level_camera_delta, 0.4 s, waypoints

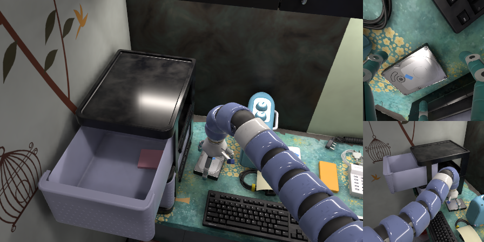R 128 987 812, 0 99 11, -100 1 -9, 133, tips 0 -75 147, 64 37 147, -65 37 147. Camera 1060, 1 69 73, 100 -1 0

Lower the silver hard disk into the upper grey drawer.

R498509518493497499501t500500500i500500500m500500500
